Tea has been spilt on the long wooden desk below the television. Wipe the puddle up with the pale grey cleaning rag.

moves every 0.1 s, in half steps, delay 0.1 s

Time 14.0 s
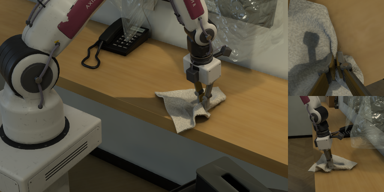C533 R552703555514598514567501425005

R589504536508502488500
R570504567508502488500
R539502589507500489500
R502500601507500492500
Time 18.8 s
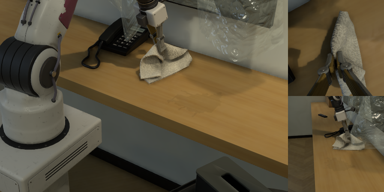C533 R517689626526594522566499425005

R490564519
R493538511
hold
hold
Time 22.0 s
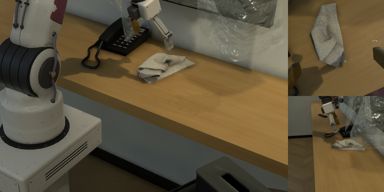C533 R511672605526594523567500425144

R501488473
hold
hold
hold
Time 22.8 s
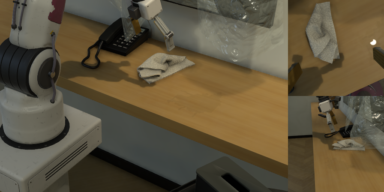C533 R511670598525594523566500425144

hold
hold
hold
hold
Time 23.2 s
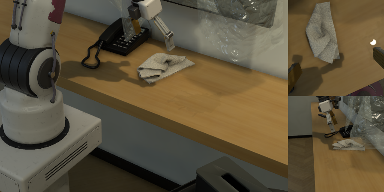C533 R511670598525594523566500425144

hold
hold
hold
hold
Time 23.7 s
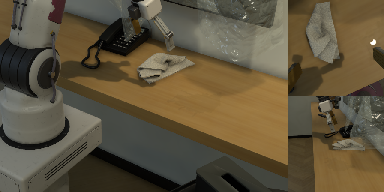C533 R511670598525594523566500425144

done
